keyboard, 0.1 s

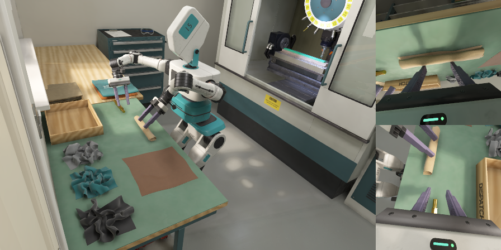R -351 756 1477, 25 87 -43, -87 0 -50, 50. L -202 792 1319, -63 69 -36, 50 0 -87, 79. Base. Camera 837, 4 51 86, 100 -8 0

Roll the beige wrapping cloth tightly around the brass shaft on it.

L> d5 w3
